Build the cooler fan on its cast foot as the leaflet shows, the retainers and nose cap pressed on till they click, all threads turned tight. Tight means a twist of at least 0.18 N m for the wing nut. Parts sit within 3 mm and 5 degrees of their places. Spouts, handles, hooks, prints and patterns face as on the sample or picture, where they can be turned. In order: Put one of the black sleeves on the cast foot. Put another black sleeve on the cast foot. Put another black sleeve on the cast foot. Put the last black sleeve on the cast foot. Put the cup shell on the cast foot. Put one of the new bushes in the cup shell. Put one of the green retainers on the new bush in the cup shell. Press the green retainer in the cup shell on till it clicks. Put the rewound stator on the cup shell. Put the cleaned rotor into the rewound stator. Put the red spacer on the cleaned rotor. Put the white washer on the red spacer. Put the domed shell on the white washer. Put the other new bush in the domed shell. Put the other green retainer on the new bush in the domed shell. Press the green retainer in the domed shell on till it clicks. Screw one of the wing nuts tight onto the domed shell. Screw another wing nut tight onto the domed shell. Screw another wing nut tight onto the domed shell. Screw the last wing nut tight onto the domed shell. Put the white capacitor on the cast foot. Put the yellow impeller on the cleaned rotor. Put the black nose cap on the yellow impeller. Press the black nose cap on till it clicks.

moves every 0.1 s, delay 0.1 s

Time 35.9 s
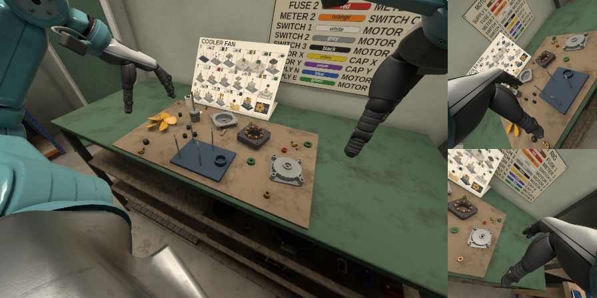C543 R547537301500600500570500571096t515488623i521606624m504606625e580498230 L451551350500600500430500429096t515512623i521394624m504394625e386551311 E544543

hold
E490501
E466504
E433508
E402511
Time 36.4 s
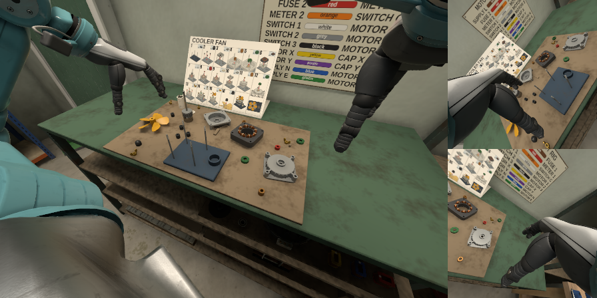C544 R538536307500600500561500579096t515488623i521606624m504606625e579497241 L437550344500600500439500421096t515512623i521394624m504394625e377551297 E537544

E382514
E378514
E392512
E422509
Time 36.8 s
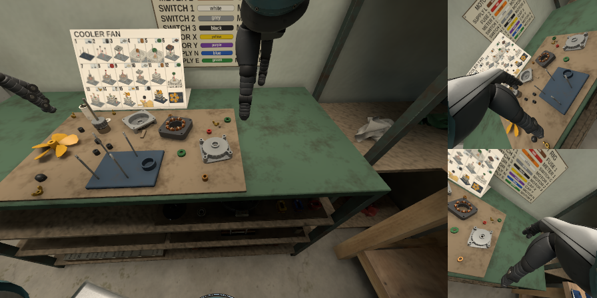C547 R498535318500600500515500599096t515488623i521606624m504606625e566496280 L391549302500600500485500401096t515512623i521394624m504394625e361550233 E509547

hold
hold
hold
hold
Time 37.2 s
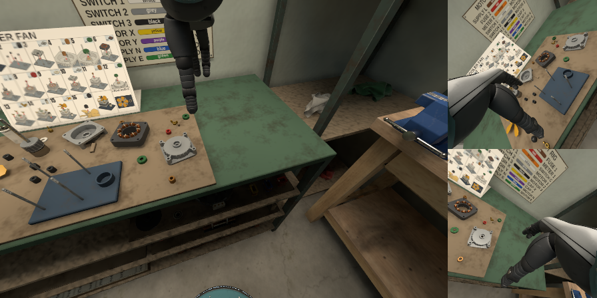C548 R485535318500600500500500600096t515488623i521606624m504606625e558496290 L382549286500600500500500400096t515512623i521394624m504394625e363550212 E500548

hold
hold
hold
hold
Li501500500
Li502500500m501500500
Lm502500500
Li502500500
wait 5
Ri501500500
Ri502500500m501500500
Rm502500500
Rm502500500
hold
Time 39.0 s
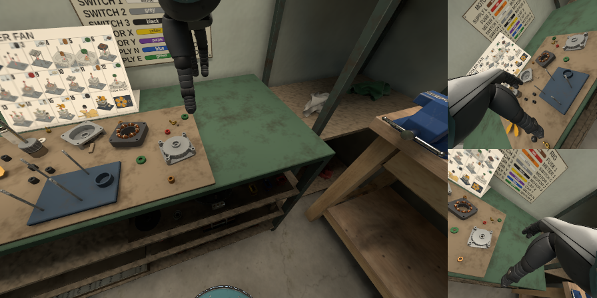C548 R485535318500600500500500600096t515488623i523606624m506606625e558496290 L382549286500600500500500400096t515512623i524395624m506394625e363550212 E500548

Ri501500500
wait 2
B500502502
B502511508
B505523517
B507536527
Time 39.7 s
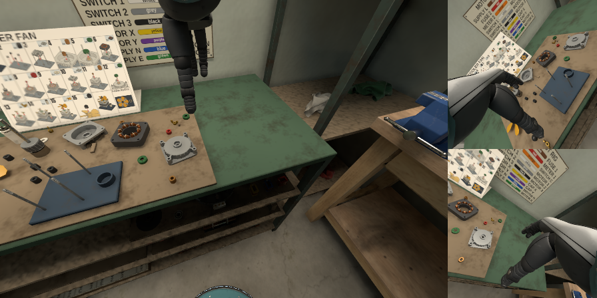C548 R485535318500600500500500600096t515488623i524605624m506606625e554496291 L381549286500600500500500400096t515512623i524395624m506394625e360550212 E500548

B508547535
B509555541
B510559545
B510561546
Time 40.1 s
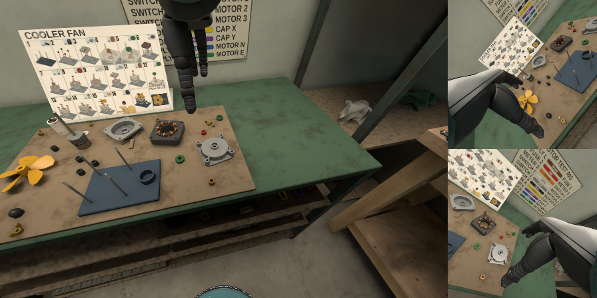C548 R485535318500600500500500600096t515488623i524605624m506606625e553496292 L382549286500600500500500400096t515512623i524395624m506394625e359550211 E500548

B510561546
B510558543
B509551538
B507541532
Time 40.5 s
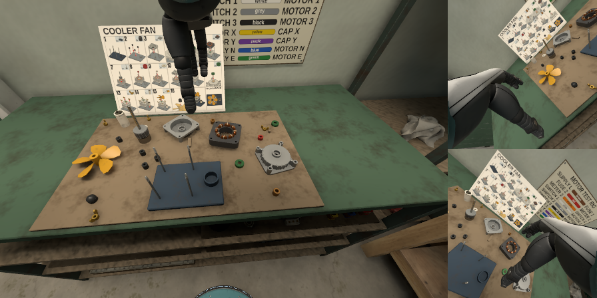C548 R485535318500600500500500600096t515488623i524605624m506606625e555496291 L382549286500600500500500400096t515512623i524395624m506394625e361550211 E500548

B505530524
B503518514
hold
hold
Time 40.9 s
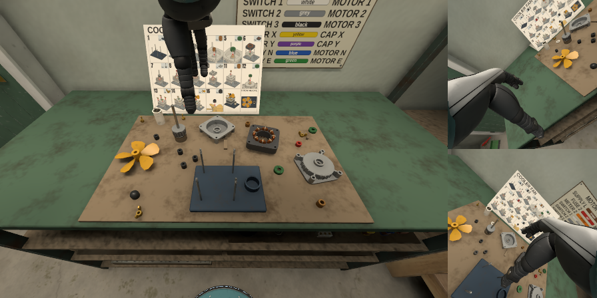C548 R485535318500600500500500600096t515488623i524605624m506606625e558496290 L382549286500600500500500400096t515512623i524395624m506394625e364550212 E500548

hold
hold
hold
hold
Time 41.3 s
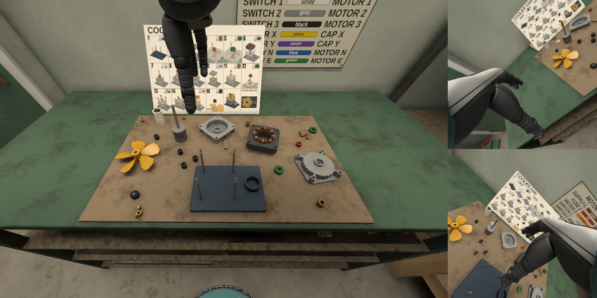C548 R485535318500600500500500600096t515488623i524605624m506606625e558496290 L382549286500600500500500400096t515512623i524395624m506394625e363550212 E500548

hold
R500501499498501503500t500503501i500493501m500496500 L506500506500503500500t500497501i500507501m500504500
R500503497495502506500t500509501i500487501m500491500 L513501513500507500500t500491501i500512501m500509500
R502505496492504510500t500511501i500486501m500488500 L523502523500512500500t500489501i500514500m500512500
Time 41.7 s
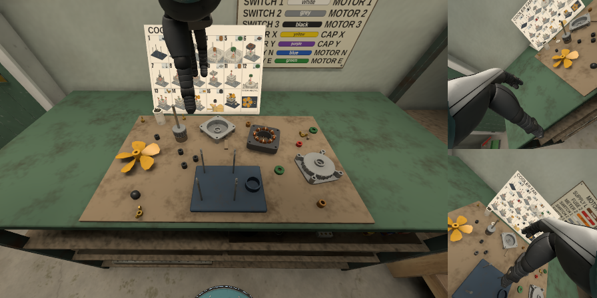C548 R485535317497600498501502600096t515489624i524601625m506604625e559497291 L383549288500600500497500400096t515511624i524399625m506396625e363549215 E500548

R502505495489505513500t500512500i500489500m500488500 L531502530500516500500t500488500i500511500m500512500
R501505493486506517500t500511500i500489500m500488500 L536502534500518500500t500489500i500512500m500512500
R501504490484508520500t500512500i500489500m500488500 L538503536500519500500t500488500i500513500m500512500
R501502488481510522500t500513500i500489500m500488500 L539503537500520500500t500487500i500512500m500512500
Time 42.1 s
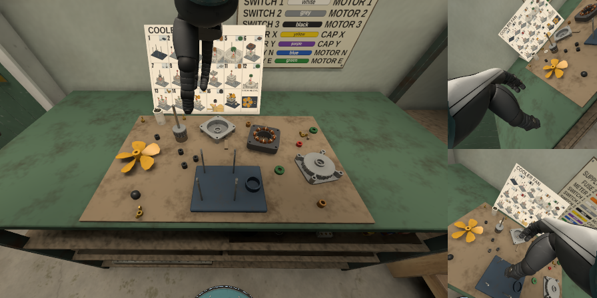C548 R484537314476596483506519598067t515505624i524585626m506589625e567503294 L396550300500600500474499403067t515496624i524416625m506412625e361542227 E500548

R500500488479511523500t500512500i500488500m500488500 L539502538501520500500t500488500i500512500m500512500
R500496488479511523500t500511500i500493500m500488500 L538502538501520499500t500489500i500511500m500512500
R500493488479512522500t500510500i500494500m500495500 L538503537501520499500t500490500i500505500m500512500
R501489489478512522500t500502500i500496500m500495500 L536503534500519500500t500491500i500504500m500505500
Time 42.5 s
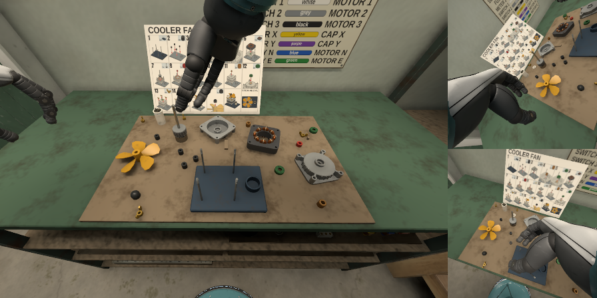C548 R483536308444574464510549586039t515519625i524572626m506574625e578513296 L412551315500600500448500415038t515481624i524431625m506427625e362533245 E500548

R501487490477512521500t500503500m500496500 L533502531500517500500t500497500m500504500e513480535
R502484493477512521500t500503499i500497499m500497499 L525501524501512500500t500496500e511486527
R502482494477513521500t501515497i499493498m500493498 L516500515501508500500t500493498i499505499m500505499
R503480496477513520500t500501500i500499500m500499500e522517495 L507501507t500498500i500501500m500501500
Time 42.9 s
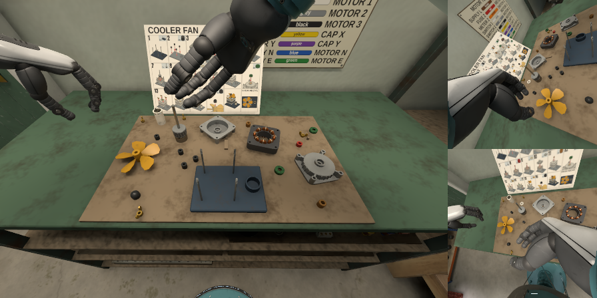C548 R483528304418540458504577564030t515524624i524568625m506569625e587522296 L424552327499600500431499428027t515475625i524433625m506432625e367527258 E500548

R504478498476512520500t501508498i499497499m500496499e522515493 L502500503i500499500
R507477501476512520500t499494501i500504501m500503501e520516493
R508476503476513519500 Li500499500
R510476507476513519500
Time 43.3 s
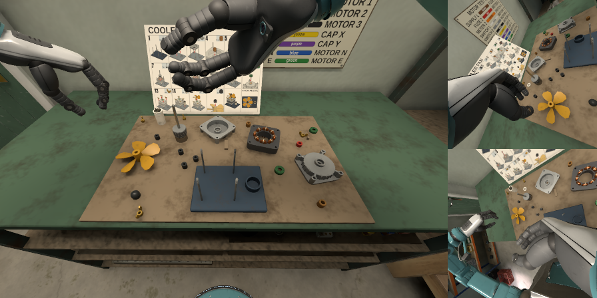C548 R484518304405501468489593535024t515528623i523567625m506567625e596528293 L426552328500600500429500430025t515473624i524433625m506433625e368527259 E500548

R511475508476512519500
R514475511476512519500
R516476513475512519500
R519477516475512519500
